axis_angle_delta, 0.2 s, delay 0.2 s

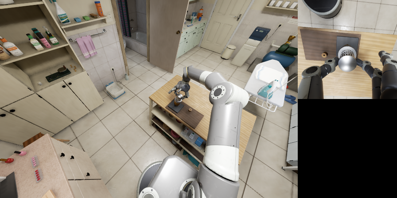R 679 342 199, 0 1 -100, 10 100 1, 45, tips 0 -35 175, 30 99 174, 0 33 178, -30 95 175. Base. Camera 0 202 941, 49 37 -78, 60 -80 0

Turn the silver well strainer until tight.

position: 0.0 0.0 0.0; rotation: 0.00 0.00 -1.00 46.0; gripper: 3.1; thumb: 0.0 1.4 -0.3; index: 0.0 -0.5 0.1; middle: 0.0 -2.0 -0.5; ring: 0.0 -0.1 0.0
base: 0.0 0.0 0.0
